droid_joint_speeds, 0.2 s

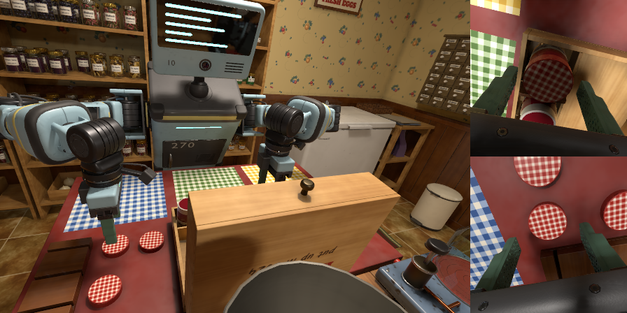R joints 140 47 -96 96 -78 95 -41, 543 -262 75, 0 0 -100, 100 1 0, 70. L joints 139 31 -89 96 -75 97 -24, 520 132 105, -1 -2 -100, 100 1 -1, 70. Torso joints 310. Base. Camera 978 -168 468, -83 34 -45, 32 94 11

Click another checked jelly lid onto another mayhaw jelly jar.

[-0.05, 0.03, -0.02, 0.04, -0.05, -0.05, 0.01, 0.36, 0.15, -0.02, 0.11, -0.08, 0.14, 0.19, -0.01, 0.36, 0.000, 0.000, 0.000, 0.00]
